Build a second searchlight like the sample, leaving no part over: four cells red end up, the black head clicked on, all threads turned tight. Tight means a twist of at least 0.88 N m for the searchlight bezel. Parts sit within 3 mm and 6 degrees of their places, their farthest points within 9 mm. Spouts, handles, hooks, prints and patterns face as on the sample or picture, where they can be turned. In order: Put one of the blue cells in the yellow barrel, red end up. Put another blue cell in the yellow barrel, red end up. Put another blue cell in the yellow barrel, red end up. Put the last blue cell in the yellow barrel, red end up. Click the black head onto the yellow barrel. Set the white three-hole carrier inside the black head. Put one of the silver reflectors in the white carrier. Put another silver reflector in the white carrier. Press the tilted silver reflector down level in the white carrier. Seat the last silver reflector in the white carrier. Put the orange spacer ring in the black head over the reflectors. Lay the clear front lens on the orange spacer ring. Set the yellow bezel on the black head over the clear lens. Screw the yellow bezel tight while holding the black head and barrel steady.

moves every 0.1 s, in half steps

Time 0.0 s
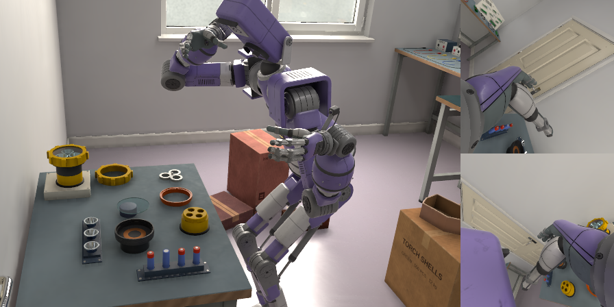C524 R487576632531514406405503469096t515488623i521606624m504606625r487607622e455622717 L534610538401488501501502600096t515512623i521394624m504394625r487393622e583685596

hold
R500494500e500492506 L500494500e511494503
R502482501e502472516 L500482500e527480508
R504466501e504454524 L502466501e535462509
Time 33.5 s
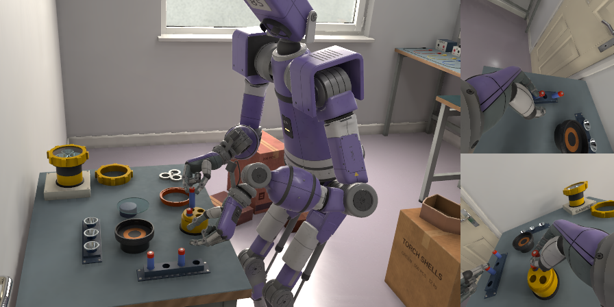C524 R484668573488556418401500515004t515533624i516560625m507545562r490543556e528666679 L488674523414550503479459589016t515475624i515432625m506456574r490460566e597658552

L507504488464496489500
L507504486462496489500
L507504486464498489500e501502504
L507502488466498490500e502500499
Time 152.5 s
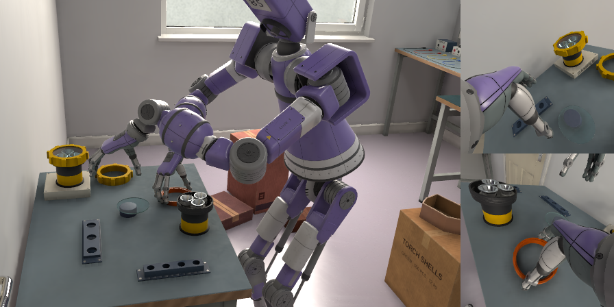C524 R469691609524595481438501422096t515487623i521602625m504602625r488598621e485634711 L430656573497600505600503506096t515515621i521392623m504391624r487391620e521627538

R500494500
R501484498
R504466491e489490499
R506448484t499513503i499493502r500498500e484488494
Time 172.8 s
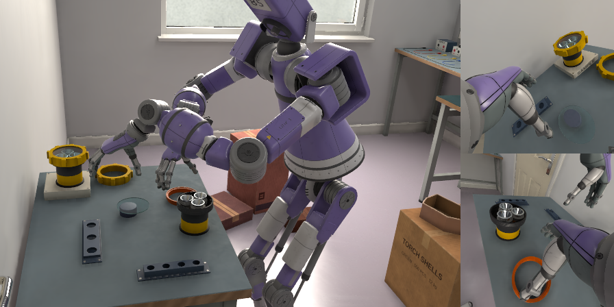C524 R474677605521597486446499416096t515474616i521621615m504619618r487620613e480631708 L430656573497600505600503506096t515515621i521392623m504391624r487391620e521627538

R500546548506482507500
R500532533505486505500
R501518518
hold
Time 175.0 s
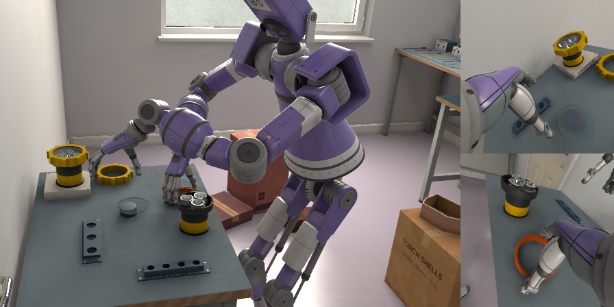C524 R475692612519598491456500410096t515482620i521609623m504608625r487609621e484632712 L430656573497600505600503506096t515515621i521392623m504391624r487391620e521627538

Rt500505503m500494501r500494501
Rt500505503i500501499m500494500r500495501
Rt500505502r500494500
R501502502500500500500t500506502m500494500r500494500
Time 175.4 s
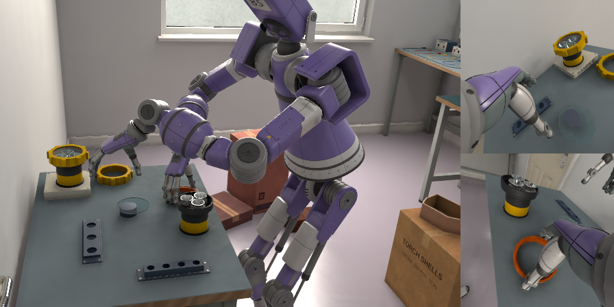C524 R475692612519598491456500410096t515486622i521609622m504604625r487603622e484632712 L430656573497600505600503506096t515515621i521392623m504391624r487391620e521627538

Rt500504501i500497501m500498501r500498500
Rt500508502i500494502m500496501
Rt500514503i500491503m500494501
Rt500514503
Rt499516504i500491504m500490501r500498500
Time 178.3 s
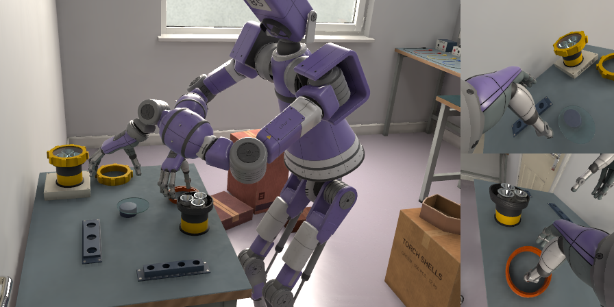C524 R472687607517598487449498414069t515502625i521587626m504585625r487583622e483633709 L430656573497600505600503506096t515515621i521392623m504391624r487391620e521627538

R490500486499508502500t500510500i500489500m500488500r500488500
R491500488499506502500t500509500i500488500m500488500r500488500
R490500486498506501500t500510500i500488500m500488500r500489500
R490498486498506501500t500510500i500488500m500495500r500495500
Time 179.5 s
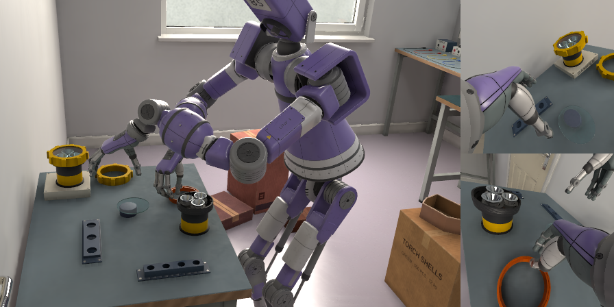C524 R468687602514598484442495419018t515530624i521562625m504564625r487565622e483638704 L430656573497600505600503506096t515515621i521392623m504391624r487391620e521627538

Rt500499501i500502501
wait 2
R500504500
R501508502
R501514502
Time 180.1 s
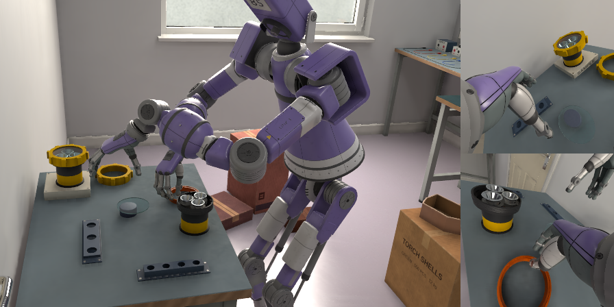C524 R468688602514598484442495419021t515529625i521564626m504564625r487565622e484638704 L430656573497600505600503506096t515515621i521392623m504391624r487391620e521627538

R501518502
R501520502e501500502
R501518502t500504499i500496499m500498500r500497500
R498512501t500507500i500494500m500495501r500495500
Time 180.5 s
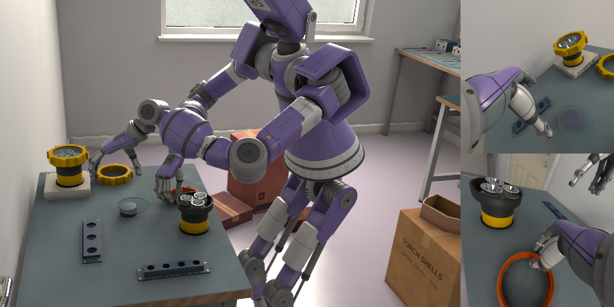C524 R468691602514598484442495419018t515531624i521563625m504564625r487564622e484638704 L430656573497600505600503506096t515515621i521392623m504391624r487391620e521627538

R500508500m500495500r500495500
R500504500i500496500m500495500r500495500
Rt500505500i500494500m500494500r500495500
Rt500505500i500494500m500495500r500495500
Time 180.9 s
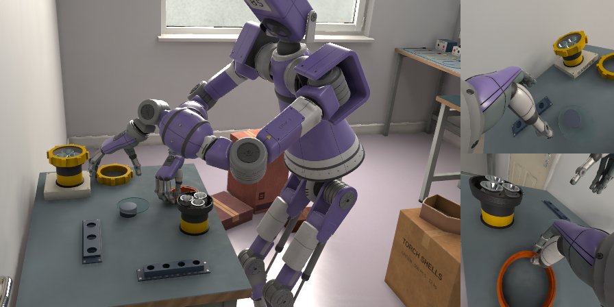C524 R468692602514598484442495419005t515537625i521556626m504557626r487557622e484638704 L430656573497600505600503506096t515515621i521392623m504391624r487391620e521627538

Rt500506500i500494500m500494500r500495500
Rt500503499i500498499m500499499r500493500
Rt501511496i500494497m501497498
Rt502519492i499490495m501496497
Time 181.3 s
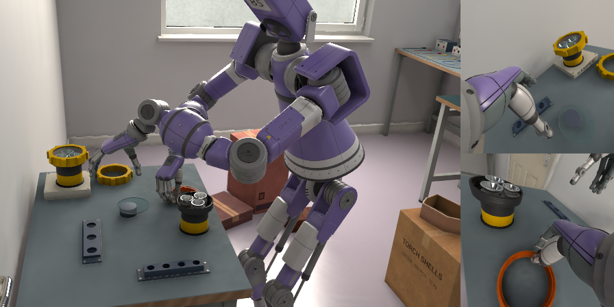C524 R468692602514598484442495419002t515539625i521555626m504555625r487550622e484638704 L430656573497600505600503506096t515515621i521392623m504391624r487391620e521627538

R500500500t502523490i499487494m501494497
Rt502521491
Ri499486494m500493497r501498499
hold
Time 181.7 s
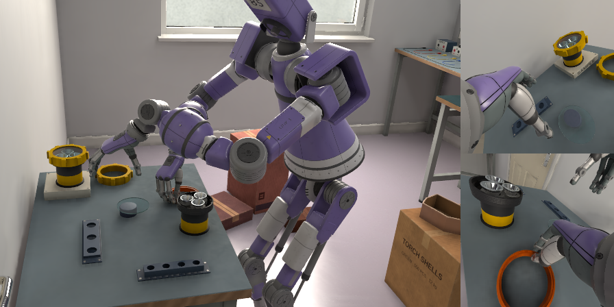C524 R468692602514598484442495419000t516540624i521555625m504555625r487550622e484638704 L430656573497600505600503506096t515515621i521392623m504391624r487391620e521627538

Rr501496498
hold
R500498500 L499500498
R500494500r500499500 L499500490
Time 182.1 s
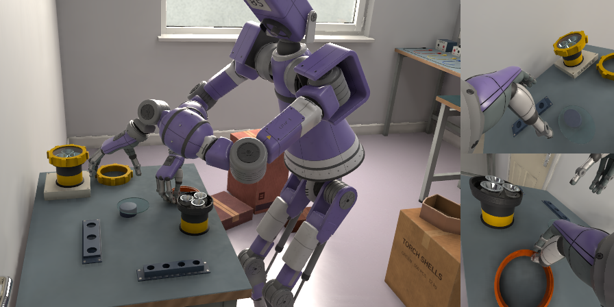C524 R468692602514598484442495419000t516540624i521555625m504554625r488548621e484638704 L429656572497600505600503506096t515515621i521392623m504391624r487391620e521627538

R500484500 L498500478
R501468498 L497500457
R502452491 L496500437
R504438483 L496500427
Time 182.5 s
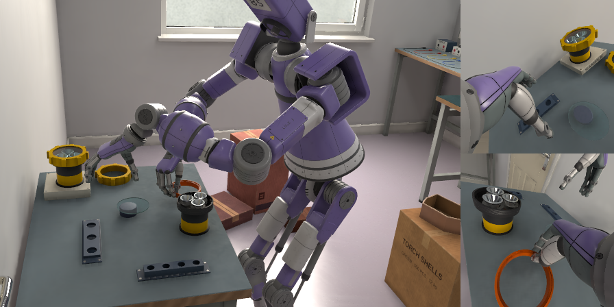C524 R468686602514598484442495419000t516540624i521555625m504554625r488548621e483637704 L429656564497600505600503506096t515515621i521392623m504391624r487391620e523626535

R505430472 L495500431
R510428460 L497502447
R514432449 L498502468
R517442438 L498500484
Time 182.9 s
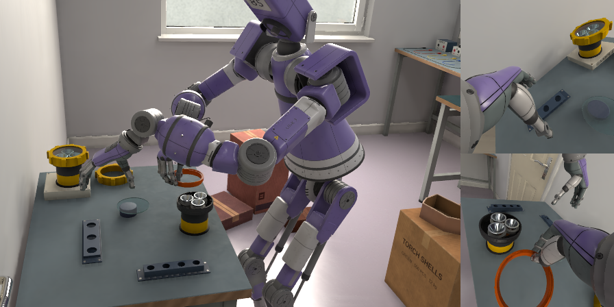C524 R470670592514598484442495419000t516540624i521555625m504554625r488548621e478637696 L428656553497600505600503506096t515515621i521392623m504391624r487391620e525624532

R517452430
R517464423e476508409 L500500500
R520472418501500502500e482506406
R522484418e492508407
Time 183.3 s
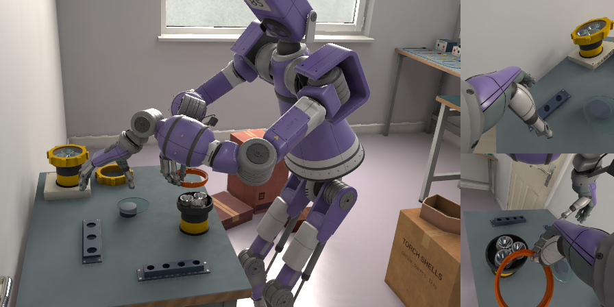C524 R474663576513598484442495419000t516540624i521555625m504554625r488548621e473639678 L428656552497600505600503506096t515515621i521392623m504391624r487391620e525624531

R522492416e499508407
R519502423
R518506433
R513506453
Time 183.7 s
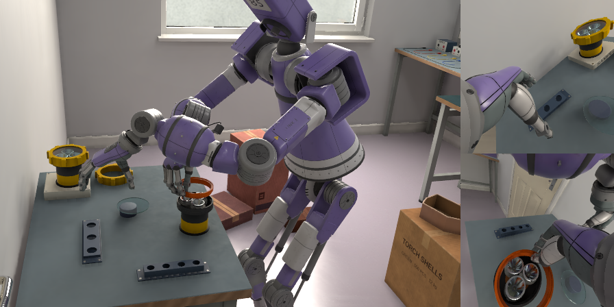C524 R479663561513598485442495419000t516540624i521555625m504554625r488548621e474641661 L428656552497600505600503506096t515515621i521392623m504391624r487391620e525624531

R507506471
R503504487
hold
hold
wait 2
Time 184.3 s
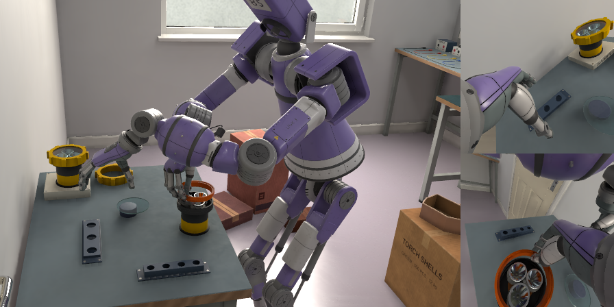C524 R479664558513598484442495419000t516540624i521555625m504554625r488548621e475641657 L428656553497600505600503506096t515515621i521392623m504391624r487391620e525624531

hold
R501502502497500503500
R499504502495500503500
R499506504495500503500
R497508503495500503500
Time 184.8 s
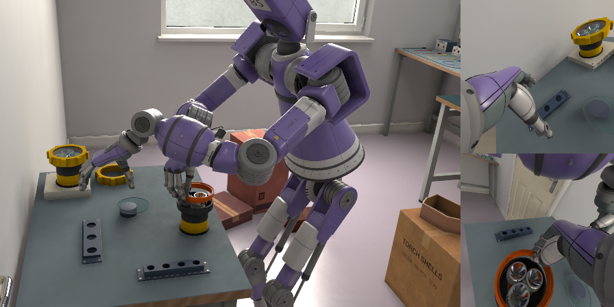C524 R479664559511598481442491419000t516540624i521555625m504554625r488548621e476642659 L428656553497600505600503506096t515515621i521392623m504391624r487391620e525624531

R499512502
R501512502498500501500
R500508500
Rt500520492m501495498
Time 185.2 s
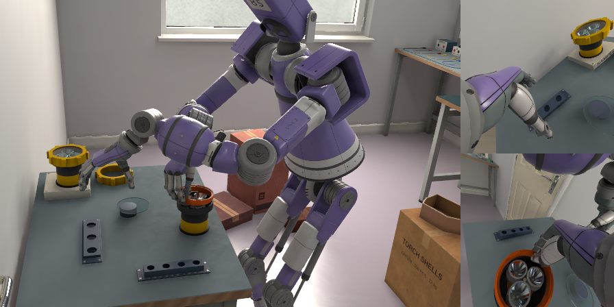C524 R479666559510597480442489419000t516540624i521555625m504554625r488548621e477643661 L428656553497600505600503506096t515515621i521392623m504391624r487391620e525624531

R500502500
hold
hold
hold
R500502500498500501500
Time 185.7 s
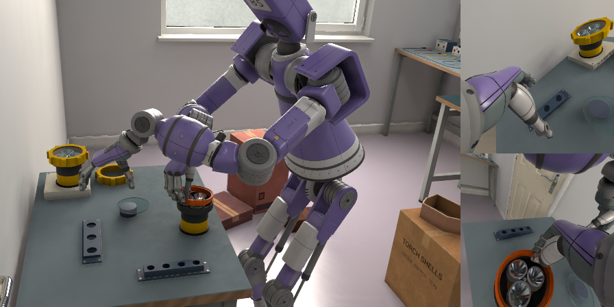C524 R479667559510597480442489419000t516540624i521555625m505554625r488548621e477643661 L428656553497600505600503506096t515515621i521392623m504391624r487391620e525624531

R500506500
R500508500
R500506500
R502506501
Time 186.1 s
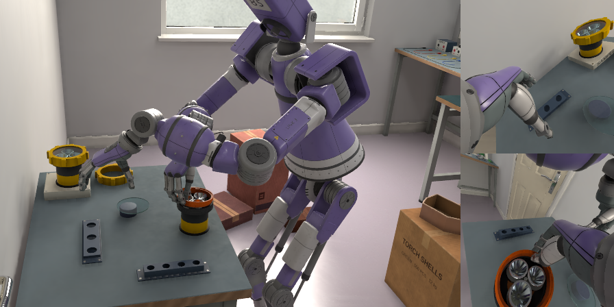C524 R479668559510597479442488419000t516540624i521555625m505554625r488548621e477644661 L428656553497600505600503506096t515515621i521392623m504391624r487391620e525624531

hold
R500506500
R498506501502500499500
R498508499505500497500
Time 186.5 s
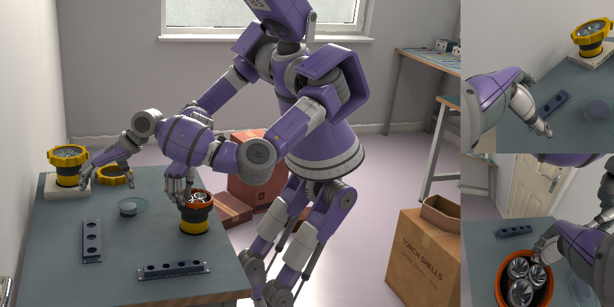C524 R479669559510597479442489419000t516540624i521555625m505554625r488548621e478644662 L428656553497600505600503506096t515515621i521392623m504391624r487391620e525624531

R499506496509500494500
R499506496507500494500
R499506498505500497500
hold
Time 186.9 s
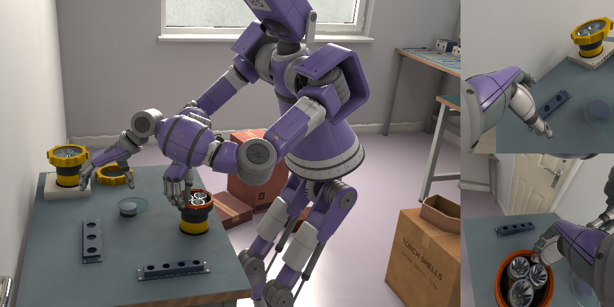C524 R479671558514598484442495419000t516540624i521555625m505554625r488548621e477644659 L428656552497600505600503506096t515515621i521392623m504391624r487391620e525624531

hold
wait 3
Rt500510497i500493498m500497499
Rt500501500i500499500m500499500r500499500
Rt500499500i500501500m500501500r500501500
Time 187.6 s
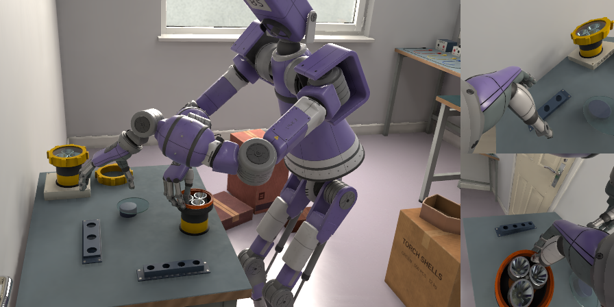C524 R479671559514598484442495419002t516538625i521556626m505555626r487548622e477644659 L428656553497600505600503506096t515515621i521392623m504391624r487391620e525624531

Rt500499500i500502500m500502500r500502500
Rt500498499i500502499m500503499r500503500
Ri500503500m500503500r500504500
Rt500495500i500504500m500504500r500509500
Ri500503500r500509500
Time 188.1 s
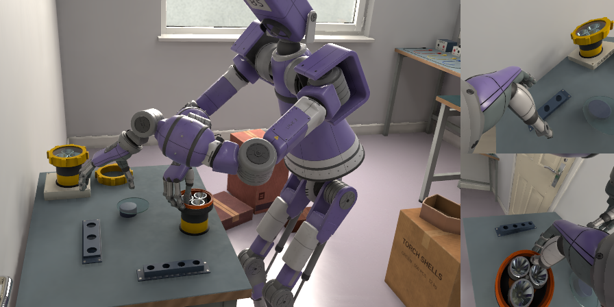C524 R479671559514598485442495419008t516536624i521560626m505559625r488553621e477644659 L428656553497600505600503506096t515515621i521392623m504391624r487391620e525624531

Rr500508500
hold
R498498501
hold
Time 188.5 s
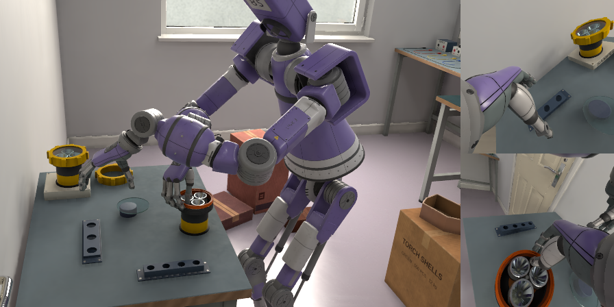C524 R479671559514598485442495419013t516533625i521561625m504560625r488561621e477644659 L428656553497600505600503506096t515515621i521392623m504391624r487391620e525624531

R498490501
R496480501500502500500
R488472511502506499500
R476470527502512499500e483484515
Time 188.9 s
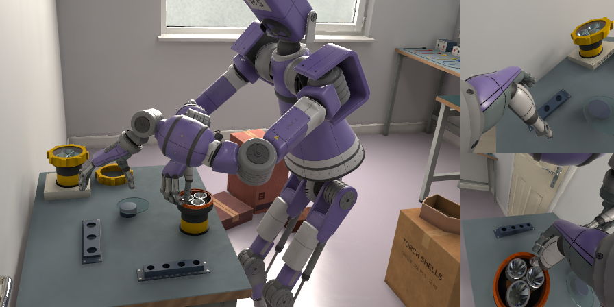C524 R477667559513598485440496420013t516532625i521561625m504560625r488561621e476642659 L428656552497600505600503506096t515515621i521392623m504391624r487391620e525624531

R459476548504520501500t499495500i500505500m500506500r500505500
R447486567504526501500t499490500i500510500m500511500r500511500
R438496578506530500500t500485500i500515500m500516500r500511500
R435500583506532500500t500482500i500518500m500518500r500516500
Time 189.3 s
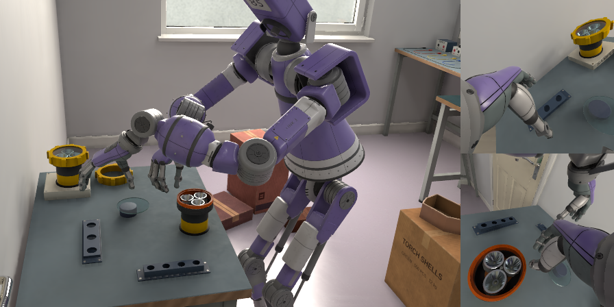C524 R467664572510598486427498432031t515524625i521570625m504570625r487570622e473640668 L428656553497600505600503506096t515515621i521392623m504391624r487391620e525624531

R435502585506532500500t500481500i500518500m500518500r500518500 L501502504
R435504585506534500500t500481500i500518500m500518500r500521500e497486561 L503508512
R435508585509534502500t500481500i500517500m500518500r500520500e498482556 L507520525
R435508583509532502500t500482498i500517499m500518500r500519500e501484553 L511534541501500502500
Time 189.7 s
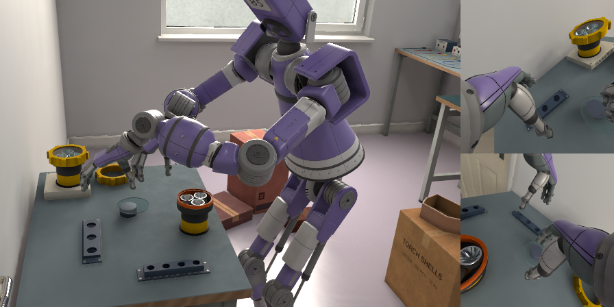C524 R453665590506599488413500451077t515501625i521593626m504593626r487593622e473638681 L429658555497600505600503506096t515515621i521392623m504391624r487391620e525625532

R433510585506532500500t500483495i500517496m500518497r500518497e503486553 L515546556
R435514585506532500500t500482493i500517493m500518494r500516495e505486550 L517556566
R435516585506534500500t502482491i500518490m500514492r500515492 L517558572501500502500
R434516581507534502500t499485491i500515490m500513491 L517558574
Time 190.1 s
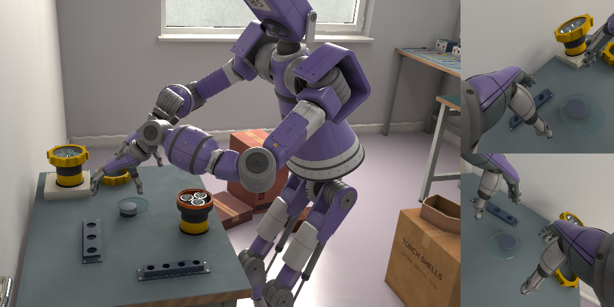C524 R438667608504600491404501474096t515479619i521614619m504615621r487614617e474635692 L432669568495600505600504506096t515515621i521392623m504391624r487391620e527633537

R435522583507534502500t498491494m500509493r500509494 L518558570501498502500
R435526583507534502500t499496497r500506495 L517550564
R437532582506532500500e505488528 L513538548
R438538578506532500500 L509528533
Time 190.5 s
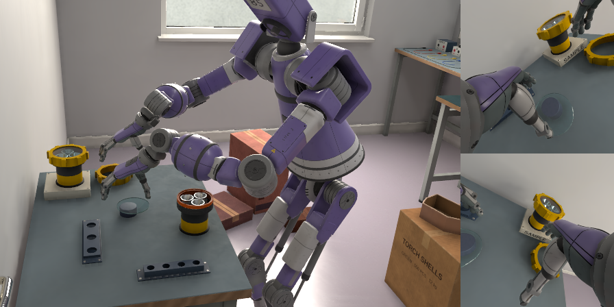C524 R424673626501600495400501498096t514470613i521623612m504624614r487623611e476633699 L435679582494600505600505507096t515515621i521392623m504391624r487391620e528640544

R442538571507532502500 L503514518
R451540564507528502500t500500499 L502506508
R463534549504522501500 Le500494494
R476526533504514501500
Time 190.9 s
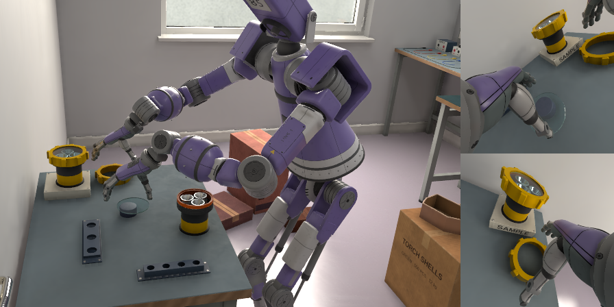C524 R414681639500600499402501518096t515470612i521623612m504624614r487624610e477633701 L436681584494600505600505507096t515515621i521392623m504391624r487391620e528641545

R488514516502508501500 L499500498
hold
hold
hold
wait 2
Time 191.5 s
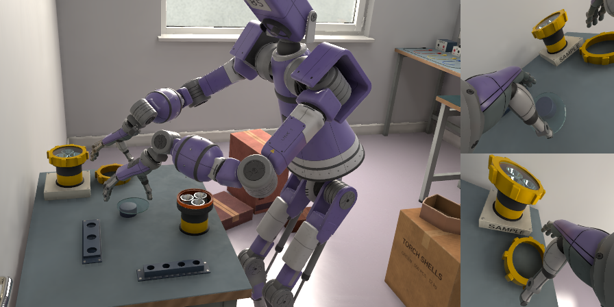C524 R412683642500600500402500522096t515470612i521623612m504624614r487624610e477634701 L436681584494600505600505507096t515515621i521392623m504391624r487391620e528640545

L502502501
L507508502499502502500
L511518503
L511524503
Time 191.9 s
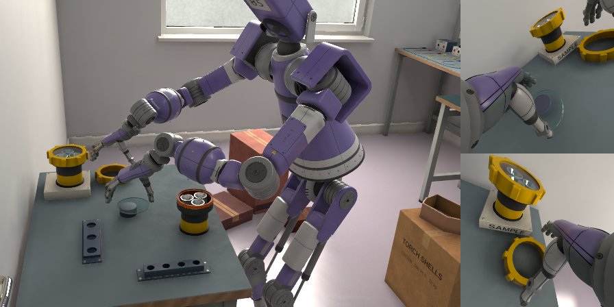C524 R412683641500600500402500522096t515470612i521623612m504624614r487624610e477634701 L437684584493600505600506506096t515515621i521392623m504391624r487391620e529642544

L507526504
R498500501 L505528503t500498501i500502501m500502501r500501501
L501520502t500496502i500504502m500504501r500503502
L501512502i500504502m500504501
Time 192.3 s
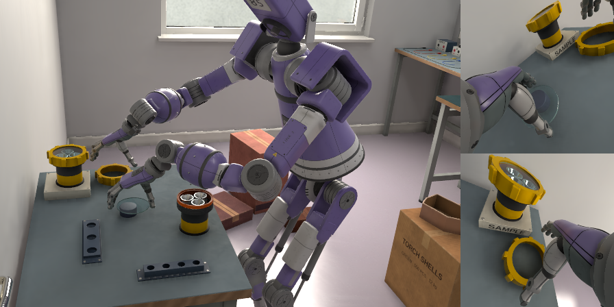C524 R412683642500600500402500522096t515470612i521623612m504624614r487624610e477634701 L438689585493600505600506506096t515513623i521394624m504394625r487392621e531644545

Lt500496502i500504502m500504501r500504501
L500502500t500497501i500503501m500506500r500505500
Lt500497501i500504501m500506500r500505500
Lt500494501i500504500m500505500r500505500
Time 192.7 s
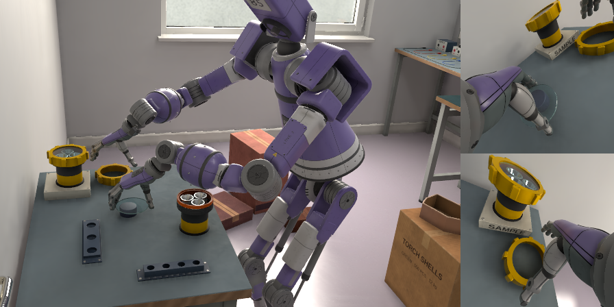C524 R412683641500600500402500522096t515470612i521623612m504624614r487624610e477633700 L438689585493600505600506506096t515510624i521400626m504400625r488398621e531644546

Lt500497501i500498500m500501501r500505500
Lt500490503i500499500m500501501
Lt500485503i500502500m500503500
L502494499t500484503i500506501m500505500r500501500
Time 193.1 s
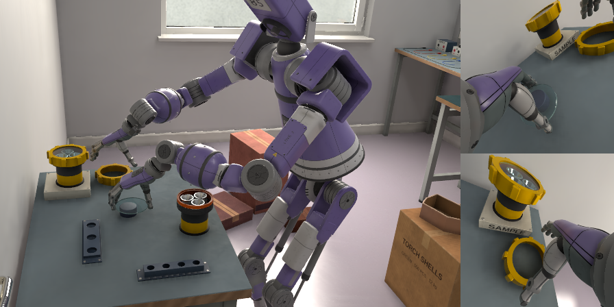C524 R412683641500600500402500522096t515470612i521623612m504624614r487624610e477634700 L438689585493600505600506506093t515506625i521398625m504398625r487402621e531644546

L504484499500502500500i500508502m500507500r500503500
L508466498500506500500i500509502m500509500
L513452495500510500500r500504501
L522438490500516500500
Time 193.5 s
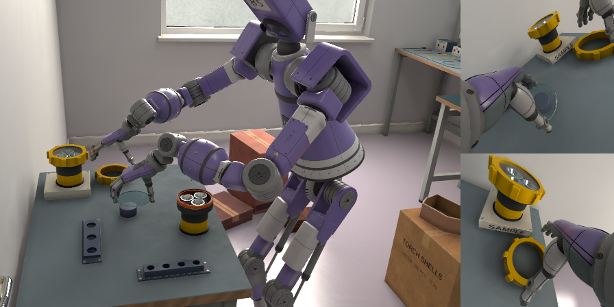C524 R412683641500600500402500522096t515470612i521623612m504624614r487624610e477633700 L440683584493600505600507502092t516507625i521400626m504399625r487403621e531642543

L534434487500520500500
L544436485499522498500
L549440483499524498500t499486503i499506502m501507501r501501500e523468445
L557448481499524498500
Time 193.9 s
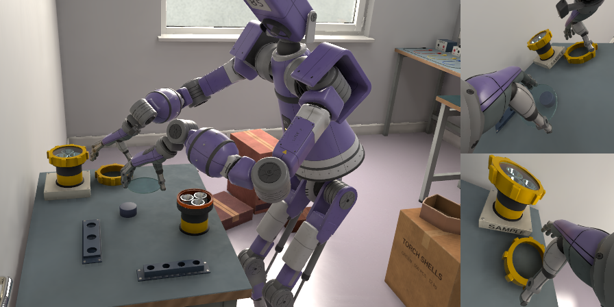C524 R412683642500600500402500522096t515470612i521623612m504624614r487624610e477634701 L448669582494600505599506486092t516507624i521400626m504400625r487404622e536637532

L562456478500524500500
L568464476502524499500
L570474476501522498500
L572486475499522498500
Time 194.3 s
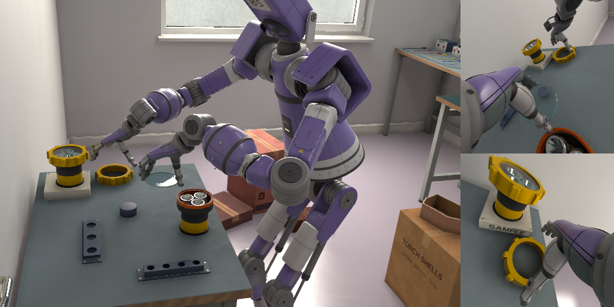C524 R412683641500600500402500522096t515470612i521623612m504624614r487624610e477634701 L464661576495600506595506468093t515508624i521399626m504399625r488403622e546632522

L576494474499524498500
L578504474501524498500
L574512475501522498500
L564520477500518500500
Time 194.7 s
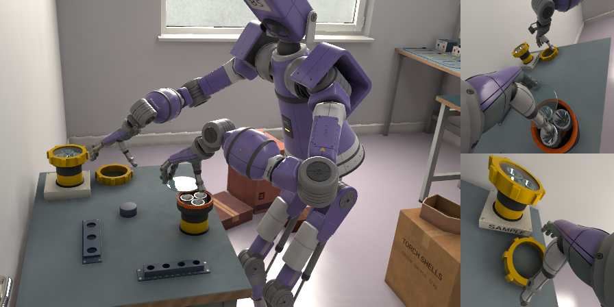C524 R412683641500600500402500522096t515470612i521623612m504624614r487624610e477634701 L480662571497600507588506453093t515508624i521399626m504399625r488403622e561627514

L555522480500516500500
L538518486499510498500
L523514492499506498500
hold
